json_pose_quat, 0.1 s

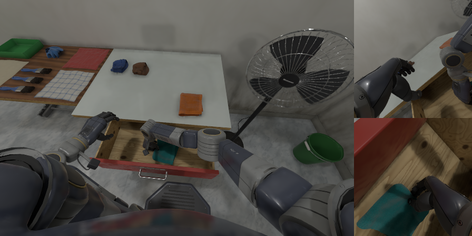R 370 155 652, 0 -50 -87, 0 87 -50, 4, tips 16 39 124, 21 59 126, 4 58 126, -13 51 121, -28 53 109. L 357 309 926, 51 -13 -85, -83 20 -53, 59, tips 14 -10 124, 21 -84 126, 4 -84 125, -12 -84 122, -27 -87 109. Base. Head 5 57. Camera 102 8 1433, 54 5 -84, 9 -100 0
{"right": {"position": [0.370, 0.155, 0.652], "rotation": [0.001, -0.002, -0.966, 0.259], "gripper": 0.004, "thumb": [0.016, 0.039, 0.124], "index": [0.021, 0.059, 0.126], "middle": [0.004, 0.058, 0.126], "ring": [-0.013, 0.051, 0.121], "little": [-0.028, 0.053, 0.109]}, "left": {"position": [0.357, 0.309, 0.926], "rotation": [0.168, -0.593, 0.758, -0.215], "gripper": 0.059, "thumb": [0.014, -0.010, 0.124], "index": [0.021, -0.084, 0.126], "middle": [0.004, -0.084, 0.125], "ring": [-0.012, -0.084, 0.122], "little": [-0.027, -0.087, 0.109]}, "base": [0.000, 0.000, 0.000], "head": [0.086, 0.994]}

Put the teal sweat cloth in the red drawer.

{"right": {"position": [0.370, 0.158, 0.649], "gripper": 0.000, "thumb": [0.017, 0.060, 0.116], "index": [0.020, 0.044, 0.121], "middle": [0.005, 0.050, 0.123], "little": [-0.028, 0.054, 0.109]}, "left": {"gripper": 0.060, "thumb": [0.015, -0.010, 0.124], "middle": [0.004, -0.085, 0.125], "ring": [-0.012, -0.085, 0.122]}}
